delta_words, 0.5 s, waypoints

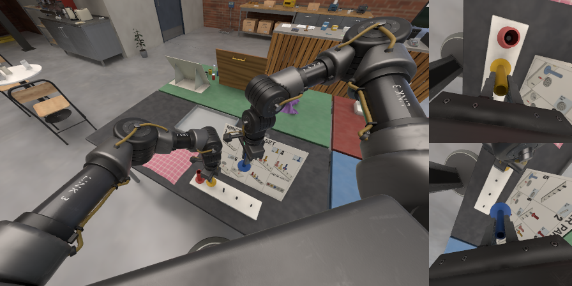R 127 485 317, 1 100 0, -25 0 97, 17. L -16 678 331, 0 100 0, 48 0 88, 23. Base. Head -14 50. Camera 796, 0 77 64, 100 0 0

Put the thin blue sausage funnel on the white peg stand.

R right 0 close 7 L down 40 tipaway 0 close 8 B500500500 E500500
